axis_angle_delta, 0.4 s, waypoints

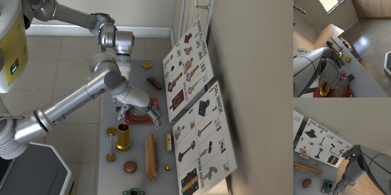R 663 -301 343, 0 0 -100, 100 0 0, 104, tips 9 -10 133, 25 112 135, 7 113 135, -11 113 131. L 520 48 105, 0 0 -100, -14 99 0, 41, tips 14 -22 134, 25 -80 135, 7 -79 135, -12 -80 131. Camera 816 -1324 1397, -9 73 -68, 98 17 5

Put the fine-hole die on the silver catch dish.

right position: 0.0 0.0 0.0; rotation: -0.51 -0.86 -0.03 0.1
left position: 0.0 0.0 0.0; gripper: 6.4; thumb: -0.4 2.9 0.0; index: -0.7 -3.0 0.0; middle: 0.0 3.2 -4.3; ring: 0.0 3.8 -3.9
